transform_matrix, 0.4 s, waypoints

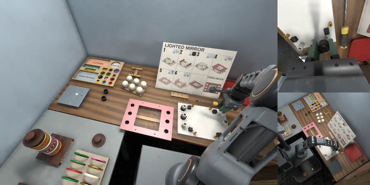R 446 -202 878, -1 1 -100, 100 -8 -1, 29. Base. Head 11 52. Camera 13 181 1463, 60 12 -79, 19 -98 0
matrix: 0.085 0.996 -0.007 0.446 0.996 -0.085 0.008 -0.202 0.007 -0.007 -1.000 0.878; gripper: 0.029
base: 0.000 0.000 0.000
head: 0.196 0.915

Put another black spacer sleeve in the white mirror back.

matrix: 0.085 0.996 -0.002 0.449 0.996 -0.085 0.003 -0.229 0.003 -0.002 -1.000 0.855; gripper: 0.025
